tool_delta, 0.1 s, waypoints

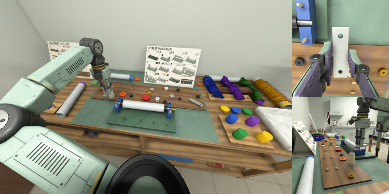R -239 391 459, -1 100 2, -99 -1 10, 23. Base. Head 2 45. Camera 529, 0 71 71, 100 0 0

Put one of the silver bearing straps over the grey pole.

R539457497502501505477 B500500500 E498500
